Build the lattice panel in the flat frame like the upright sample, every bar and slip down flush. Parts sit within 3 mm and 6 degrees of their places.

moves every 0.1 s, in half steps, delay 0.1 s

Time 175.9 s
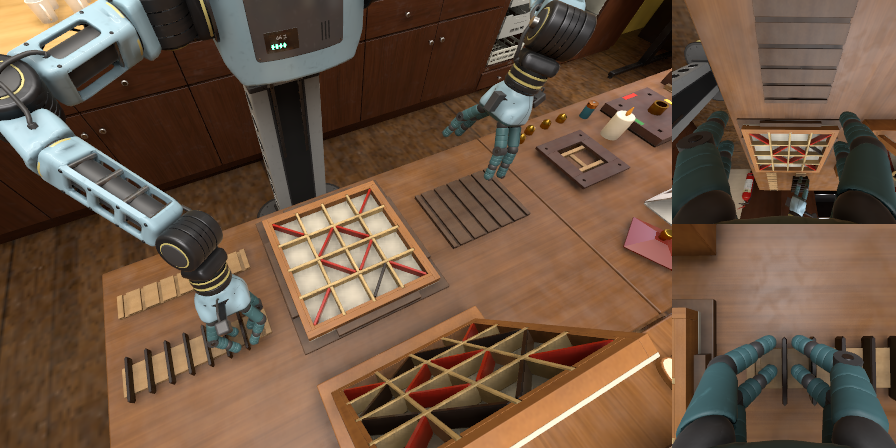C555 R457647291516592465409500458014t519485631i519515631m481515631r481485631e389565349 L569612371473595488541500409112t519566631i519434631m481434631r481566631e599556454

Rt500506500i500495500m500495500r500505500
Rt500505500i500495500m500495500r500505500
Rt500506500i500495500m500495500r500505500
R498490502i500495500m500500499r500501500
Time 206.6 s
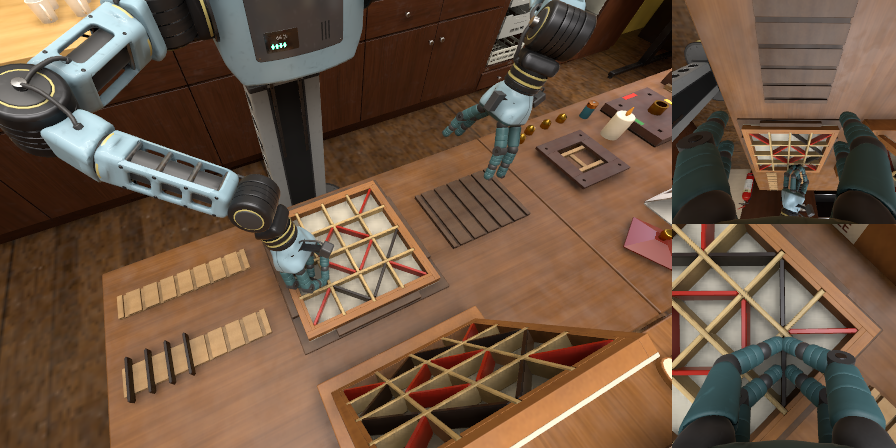C555 R489645318536592486464499407000t519493628i519505627m481508631r481491631e401566343 L569612372473595488541500409112t519566631i519434631m481434631r481566631e599556454

Rt500497501
Rt500501500i500501501
Ri500498500m500495498r500505498
Rt500503500i500497500
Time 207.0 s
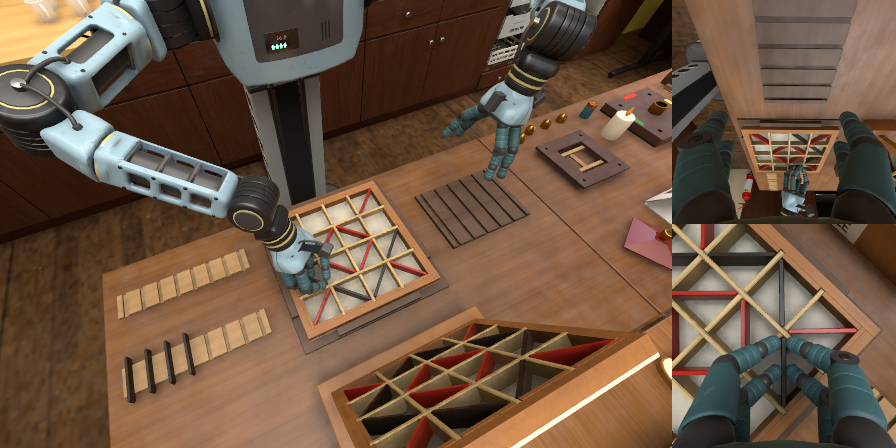C555 R489645318536592486464500407004t519490630i519510629m481509631r481490631e400566344 L569612371473595488541500409112t519566631i519434631m481434631r481566631e599556453

Rt500504499i500495499m500494497r500506497
Rt500512495i500483492m500481490r500519490
Rt500508496i500488494m500484492r500516492
Rt500499499i500499499m500495497r500505497
R498488502t500490501i500510502m500505500r500496500
R498474500t500489502i500513503m500507501r500493501
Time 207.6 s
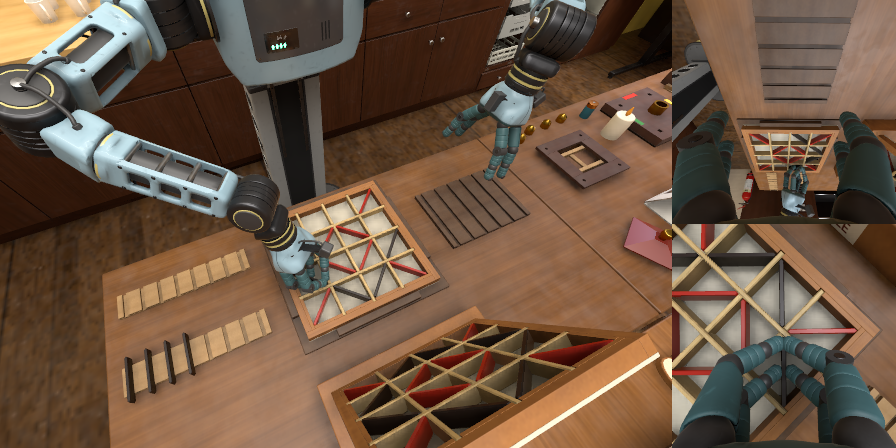C555 R489645318536592486464500407000t519493629i519505628m481508631r481491631e400566344 L569612371473595488541500409112t519566631i519434631m481434631r481566631e599556454

R487460492500506498500i500511503m500508501r500493501
R469454481500512500500m500505500
R439462463500524500500t500499500i500502500m500502500r500498500
R415476447500534500500t500501500
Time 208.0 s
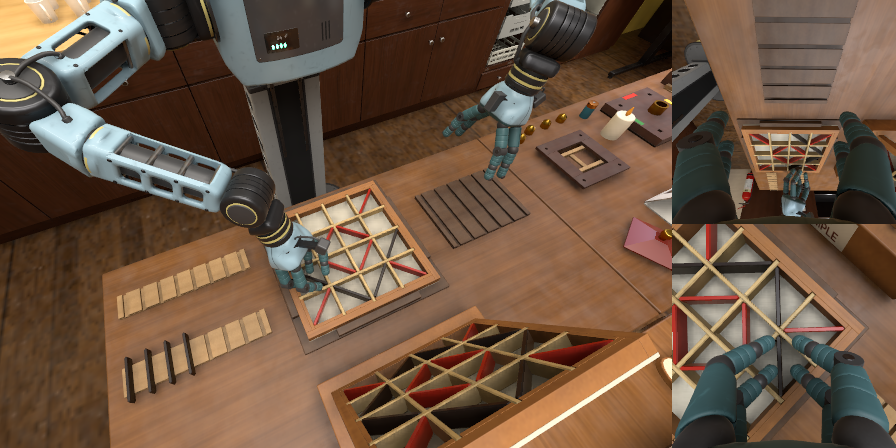C555 R488640316536592485462500408018t519483631i519517631m481516631r481484631e398564345 L569612371473595488541500409112t519566631i519434631m481434631r481566631e599556454

R396490433500542500500i500499500r500501500
R387498429500544500500
R385500427500546502500
R387500427500546502500t500501500i500499500e459498525
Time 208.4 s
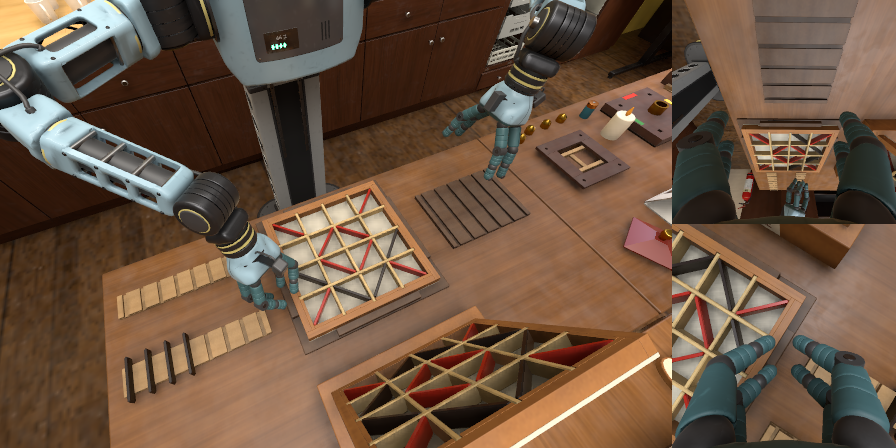C555 R472637306532592477443500418017t519484631i519517631m481516631r481484631e387563350 L569612371473595488541500409112t519566631i519434631m481434631r481566631e599556454

R387498427500546502500e467496523
R387498427500546500500e471496519
R387502427500546500500
R389506428500546500500
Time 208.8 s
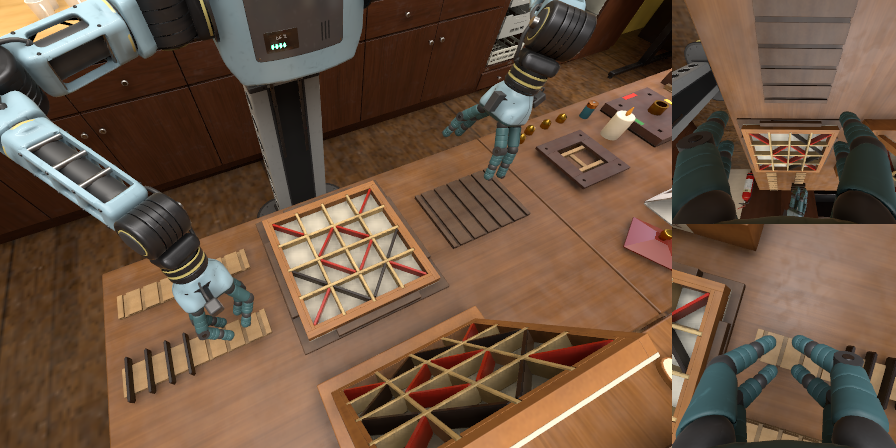C555 R454637294526592471425500434016t519484631i519516631m481516631r481485631e381563354 L569612371473595488542500409112t519566631i519434631m481434631r481566631e599556454

R410516441498538502500
R435528460498526502500
R464528479498514502500
hold
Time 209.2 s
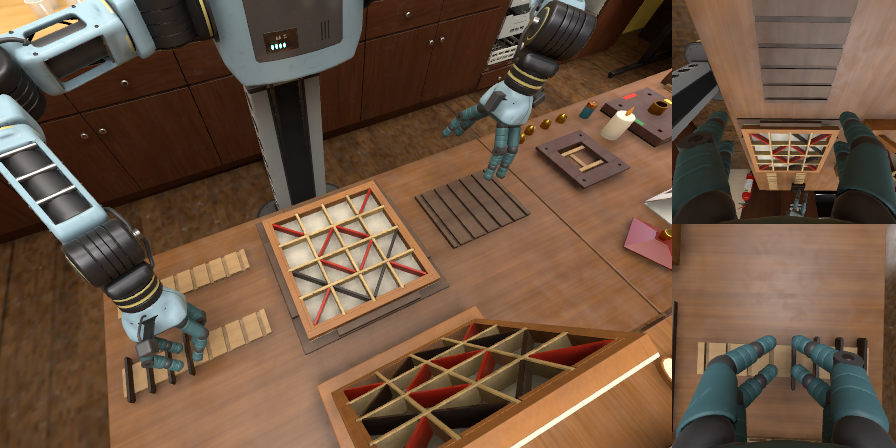C555 R436640282517592466410500456015t519485631i519516631m481516631r481485631e379564356 L569612371473595488542500409112t519566631i519434631m481434631r481566631e599556453

hold
hold
R500498502
hold
hold
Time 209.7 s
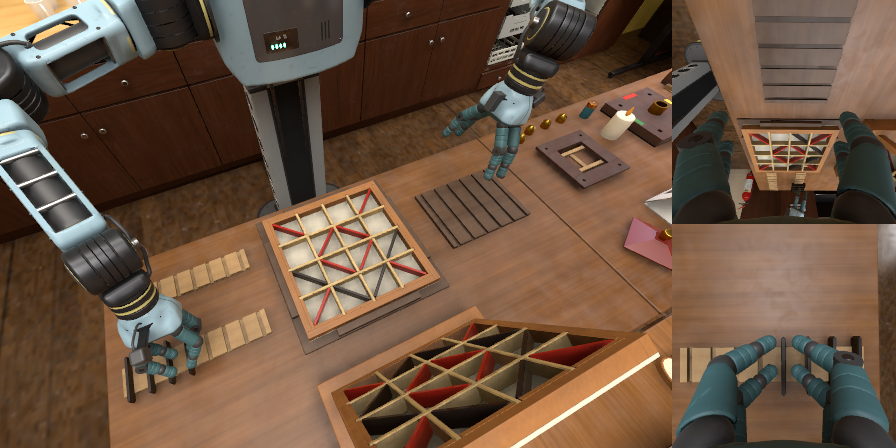C555 R433642281516592465409500458015t519485631i519516631m481516631r481485631e379565356 L569612371473595488541500409112t519566631i519434631m481434631r481566631e599556453

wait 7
R502498502
hold
hold
hold
hold
hold
hold
R499512504
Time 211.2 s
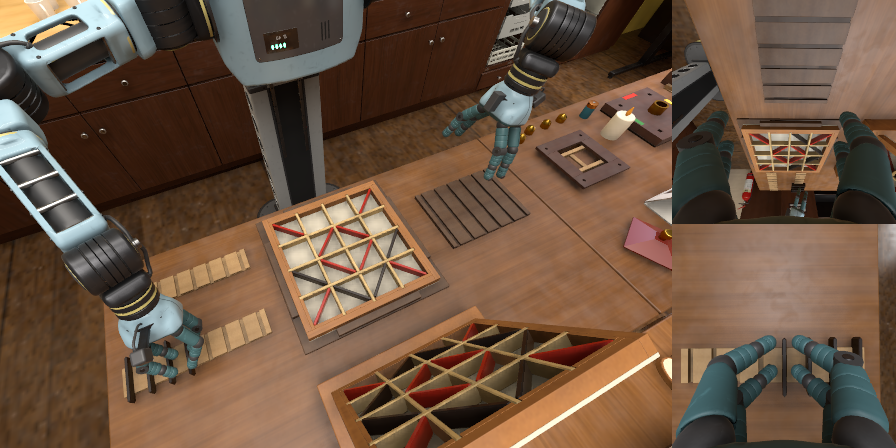C555 R434642281516592465409500458015t519485631i519516631m481516631r481485631e379565356 L569612371473595488541500409112t519566631i519434631m481434631r481566631e599556453

R499526504
R499530504
R498524502
R500514502
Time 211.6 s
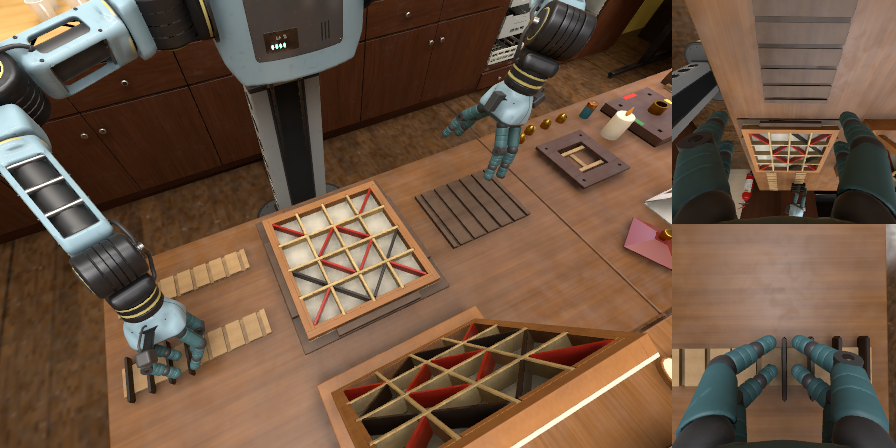C555 R434646281516592465409500458015t519485631i519516631m481516631r481485631e380566355 L569612371473595488541500409112t519566631i519434631m481434631r481566631e599556453

hold
hold
hold
Rt500505500i500495500m500495500r500505500
hold
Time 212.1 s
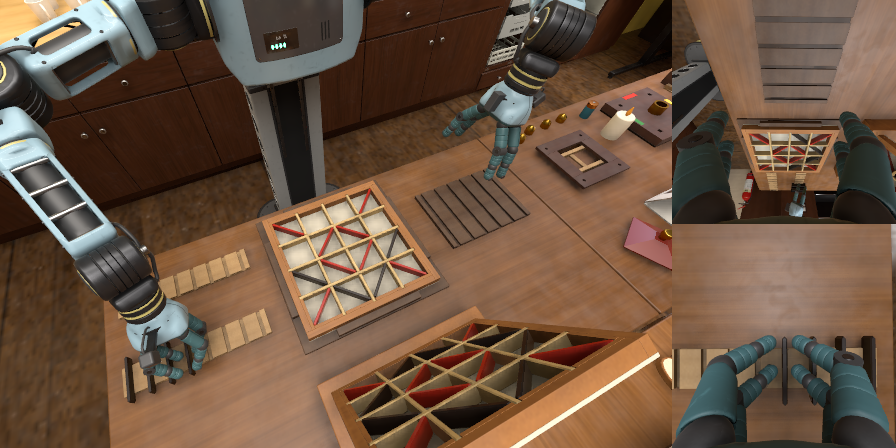C555 R434647281516592465409500458015t519485631i519516631m481516631r481485631e380566355 L569612371473595488541500409112t519566631i519434631m481434631r481566631e599556453

Rt500505500m500495500r500505500
Rt500505500i500495500m500495500r500505500
Rt500505500i500495500m500495500r500505500
Rt500505500m500495500r500506500
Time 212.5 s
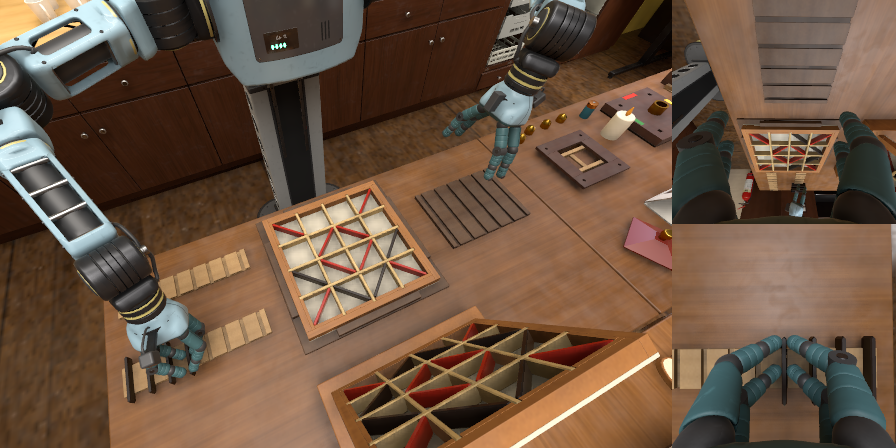C555 R434647281516592465409500458004t519490631i519511631m481511631r481490631e380566355 L569612371473595488541500409112t519566631i519434631m481434631r481566631e599556453

R498490502t500504500i500495500m500500499r500500499
R498474500t500503499i500495498m500493497r500507497
R505454505t500511493i500483490m500480489r500520489
R514440514500498498500t500506496i500490494m500487494r500513494
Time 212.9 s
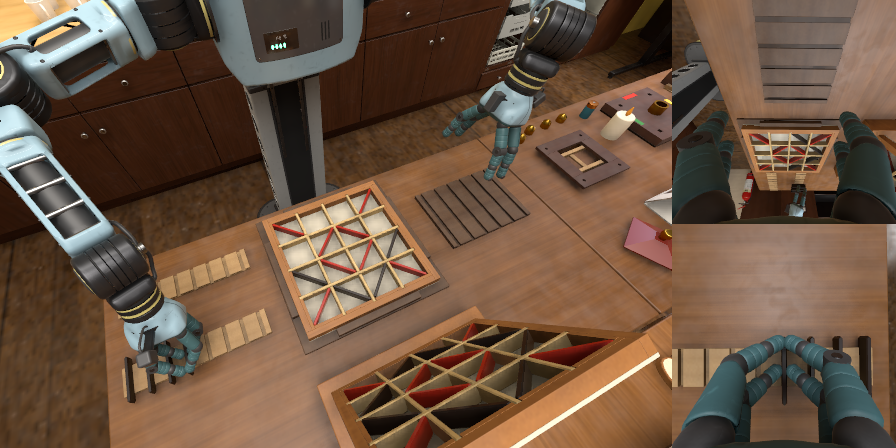C555 R434645281516592465409500458000t519494631i519507631m481509631r481491631e380566355 L569612371473595488541500409112t519566631i519434631m481434631r481566631e599556453

R535442531500492498500t500501499i500497498m500494498r500506498
R563456551498484498500i500498499
R586474567498478500500t500501500e505490493
R597488576498476498500e512492488
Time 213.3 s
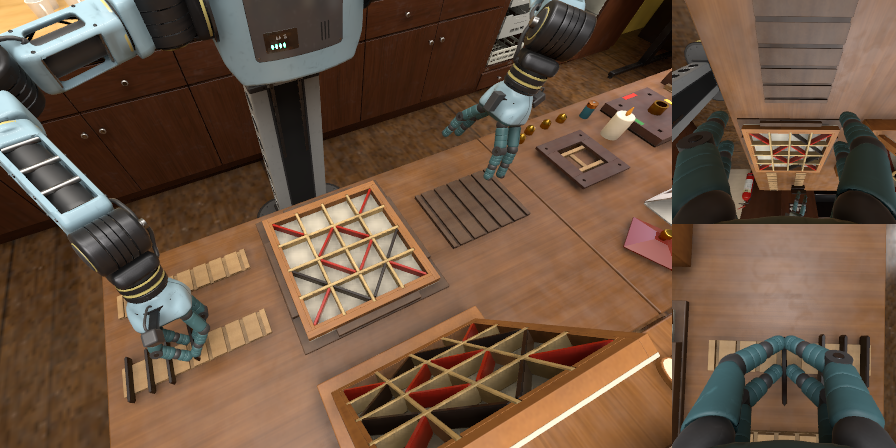C555 R441636286518592465412500453000t519494630i519507630m481509631r481491632e378564357 L569612371473595488541500409112t519566631i519434631m481434631r481566631e599556453

R602496579500476498500t500501499e520494483
R600500581500476498500e527498479
R600498581500474498500e532498475
R600498581498474498500e538498472
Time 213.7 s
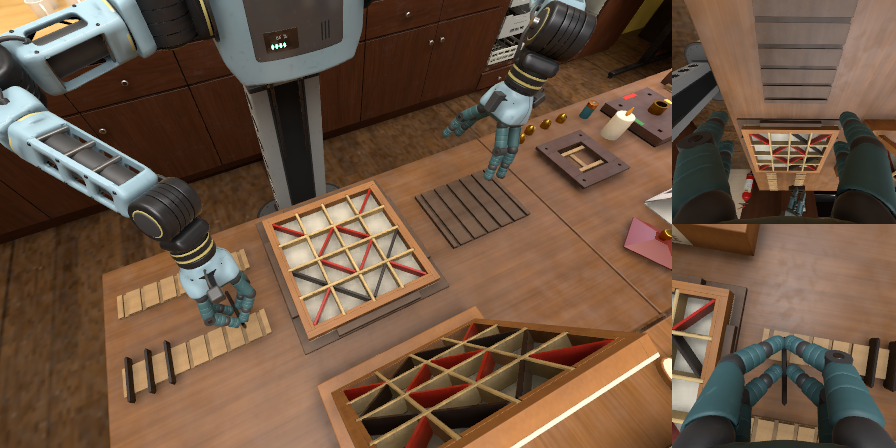C555 R456635298523591467418500443000t519494630i519507630m481509631r481491632e380563355 L569612371473595488541500409112t519566631i519434631m481434631r481566631e599556453

R600498581498474498500e548498468
R600500581499474496500t500502500e554500467
R600500581499474496500e557498467
R600500581499474496500
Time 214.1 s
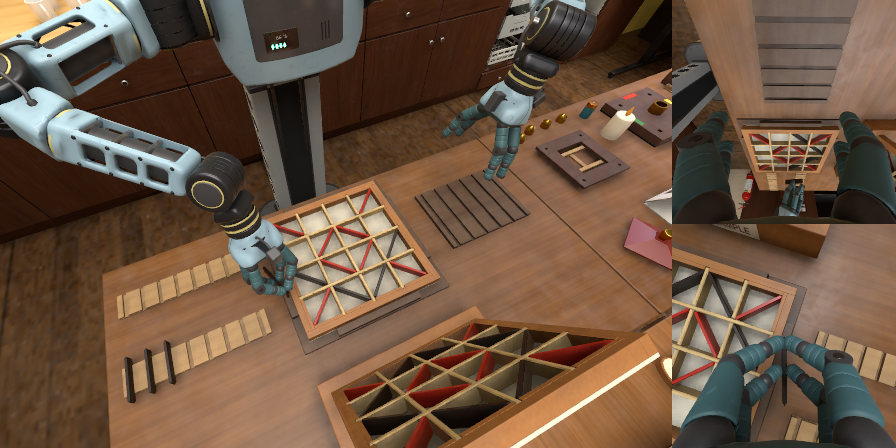C555 R476635313529591470429500430000t519494630i519507630m481509631r481491632e388562350 L569612371473595488541500409112t519566631i519434631m481434631r481566631e599556453

R600498579498476498500t500502499
R600498581500476498500
R600498579499476496500
R600500579499474496500
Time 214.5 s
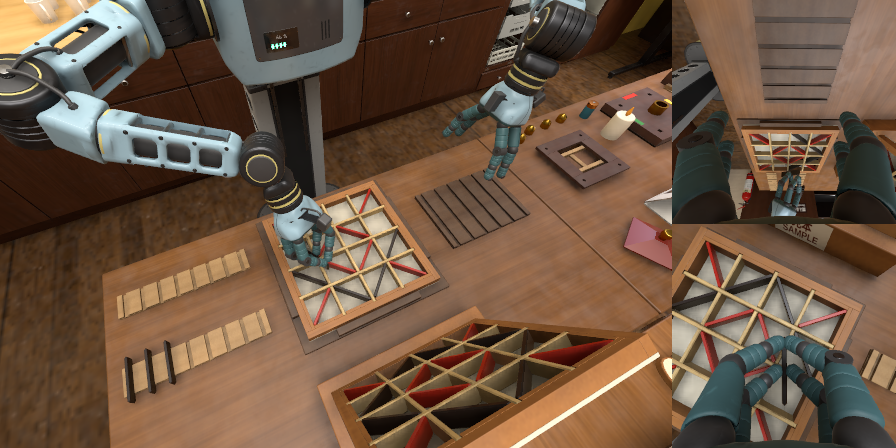C555 R493635327534590474440499420000t519494630i519507630m481509631r481491632e399563344 L569612371473595488541500409112t519566631i519434631m481434631r481566631e599556453

R600500579499474496500e592502479
R600498581499474496500
R598498582499474496500
R598500580499476496500
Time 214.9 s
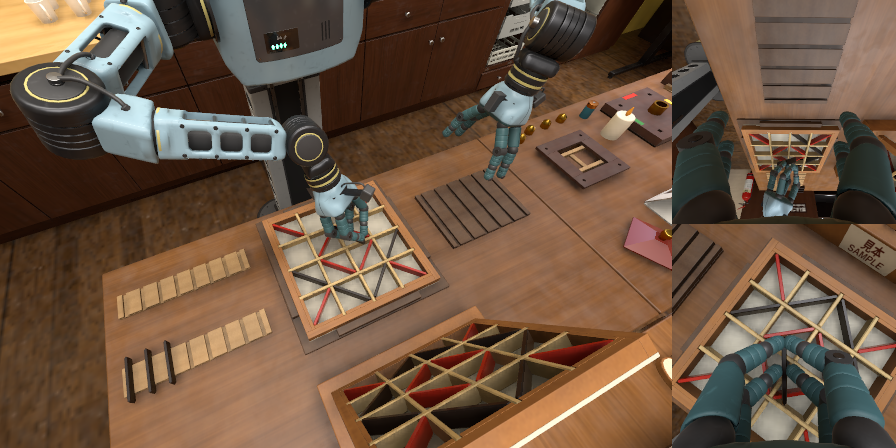C555 R511635340539589479453500412000t519494630i519507630m481509631r481491632e415563340 L569612371473595488541500409112t519566631i519434631m481434631r481566631e599556453

R586508571499478496500
R565516554500484498500
R540518534500488498500
hold
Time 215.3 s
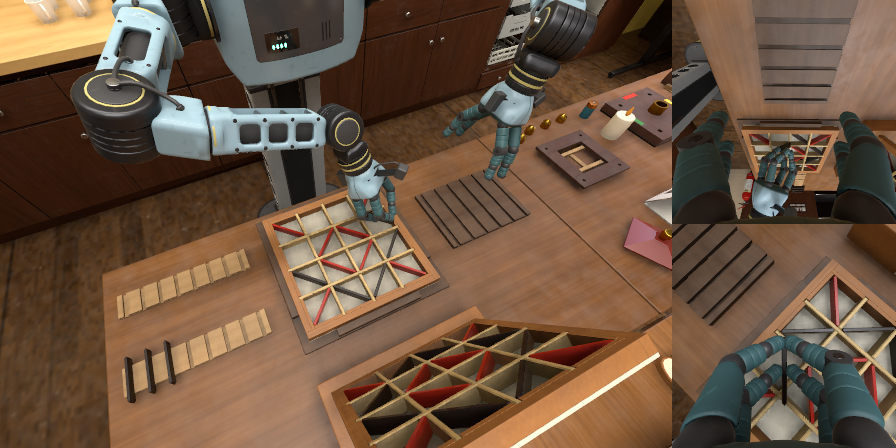C555 R524636351542589483463500407000t519494630i519507630m481509631r481491632e430566340 L569612371473595488541500409112t519566631i519434631m481434631r481566631e599556453

R503504506
hold
hold
hold
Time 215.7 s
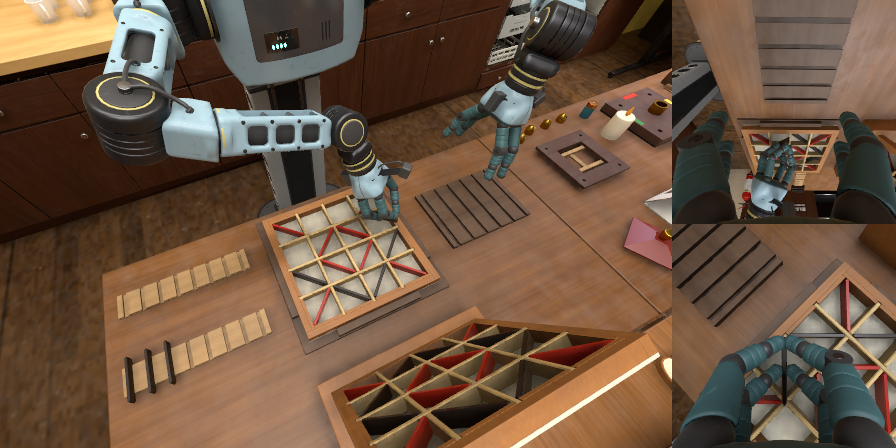C555 R527638353543589484465500406000t519494630i519507630m481509631r481491632e433567340 L569612371473595488541500409112t519566631i519434631m481434631r481566631e599556453

hold
hold
hold
R496500499
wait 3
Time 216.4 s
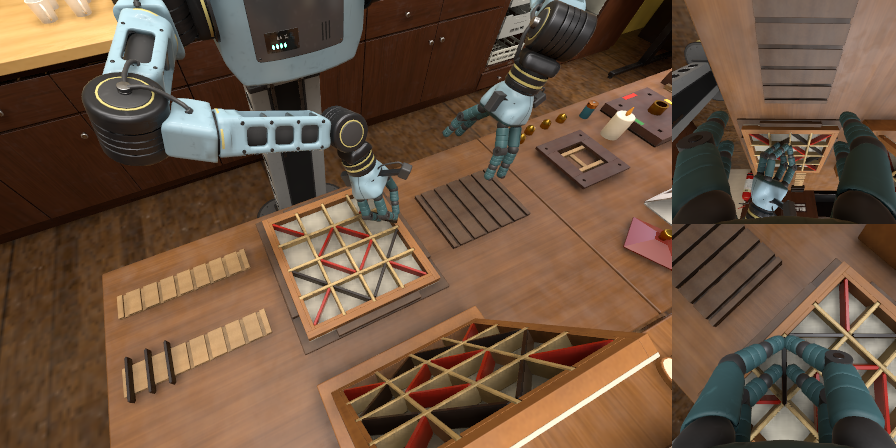C555 R527638352543589484465500406000t519494630i519507630m481509631r481491632e433567340 L569612371473595488541500409112t519566631i519434631m481434631r481566631e599556454

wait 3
R496500503
R496506503
R496510503498500500500
R498512502
R498512502
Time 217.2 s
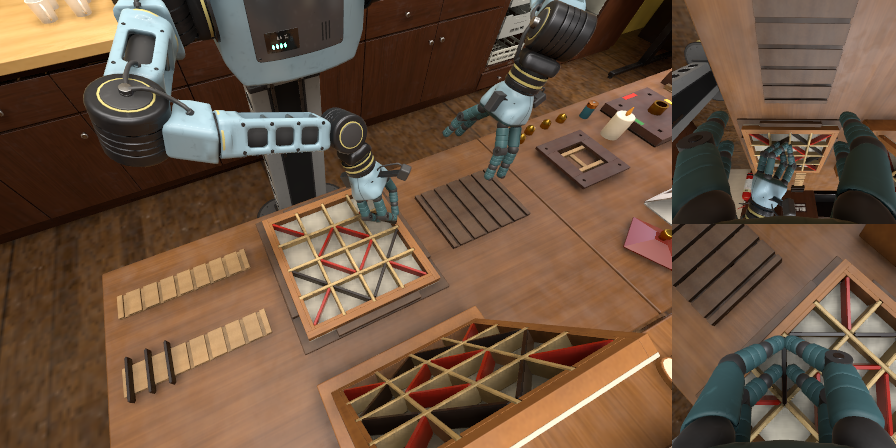C555 R526639353543589484465500406000t519494630i519507630m481509631r481491632e433567340 L569612371473595488541500409112t519566631i519434631m481434631r481566631e599556454

R496510503
R492506503
R490506504
R494508501500500502500
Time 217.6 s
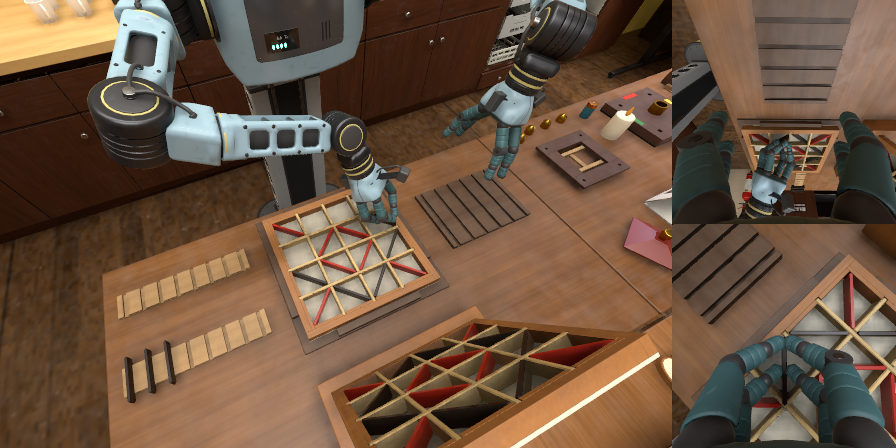C555 R526641353543589483465499406000t519494630i519507630m481509631r481491632e433569340 L569612371473595488541500409112t519566631i519434631m481434631r481566631e599556454

R498512500503500506500
R500514500503500508500
R500514502503500508500
R500512500503500506500
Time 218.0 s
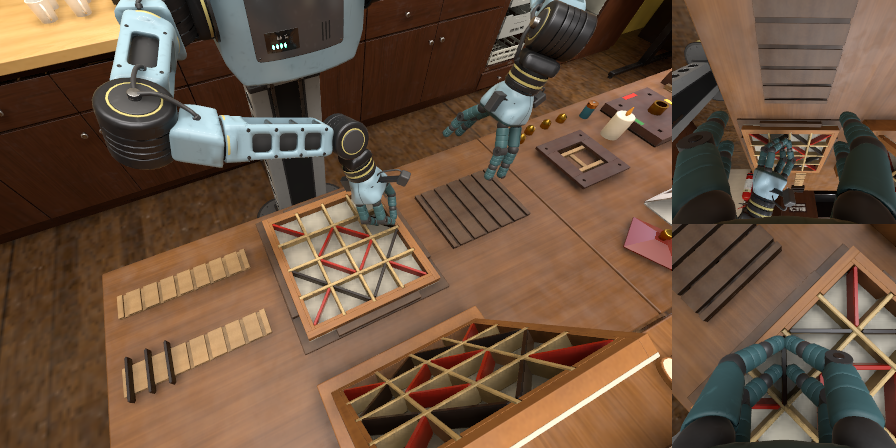C555 R526643353541590484465499406000t519494630i519507630m481509631r481491632e434569341 L569612371473595488541500409112t519566631i519434631m481434631r481566631e599556454

R500512500503500506500
R500510500501500506500
R498508500501500504500
hold
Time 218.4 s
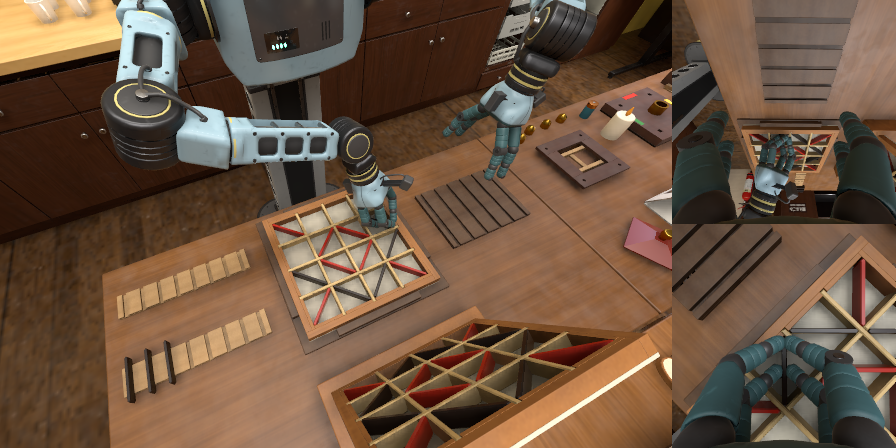C555 R526645353537592486465500406000t519494630i519507630m481509631r481491632e436570341 L569612371473595488541500409112t519566631i519434631m481434631r481566631e599556454

hold
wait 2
Rt500501500i500498499m500495498r500505498
R498496500t500496500i500502500m500500499r500500499
R498484500t500492501i500507501m500505500r500495500
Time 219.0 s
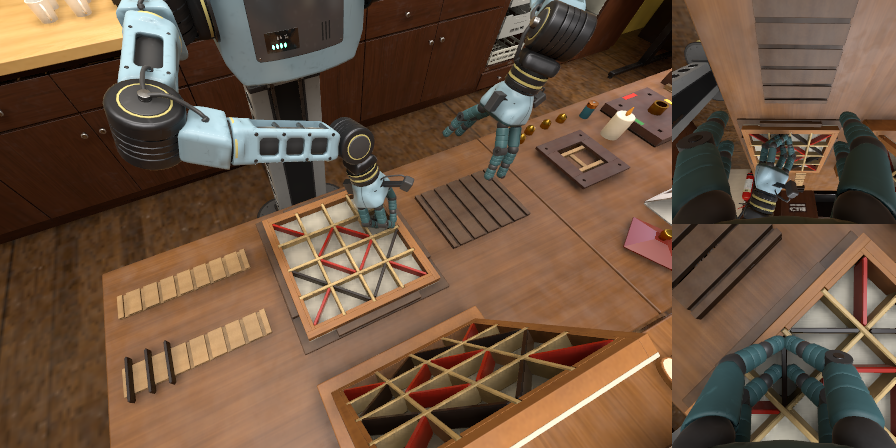C555 R526646353536592486465499406000t519494630i519507630m481509631r481491632e436570341 L569612371473595488541500409112t519566631i519434631m481434631r481566631e599556453

R496470499t500491501i500508501m500506500r500494500
R482456489500504500500m500506500r500494500
R464452475500508500500t500497500m500503500e460468492
R434462454500516500500r500498500e432470491
